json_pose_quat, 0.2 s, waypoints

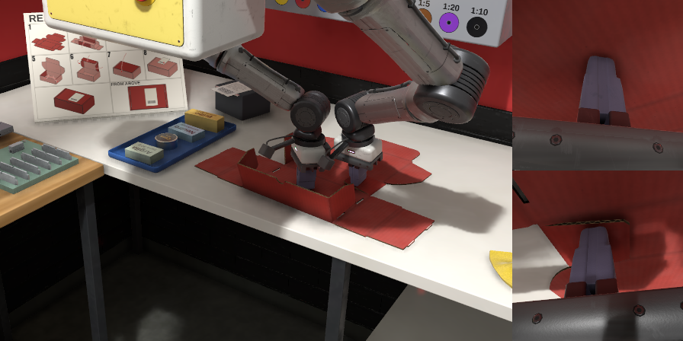R 491 -157 26, 21 -2 -98, 10 99 0, 0. L 414 -64 15, 0 0 -100, 72 70 0, 0. Camera -758 -671 701, 76 48 -45, 54 -84 3
{"right": {"position": [0.491, -0.157, 0.026], "rotation": [0.104, 0.051, 0.993, -0.005], "gripper": 0.000}, "left": {"position": [0.414, -0.064, 0.015], "rotation": [0.001, -0.390, -0.921, -0.001], "gripper": 0.000}}

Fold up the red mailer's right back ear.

{"right": {"position": [0.491, -0.188, 0.067], "rotation": [0.104, 0.051, 0.993, -0.004]}, "left": {"position": [0.412, -0.063, 0.006], "rotation": [0.002, -0.390, -0.921, -0.002]}}
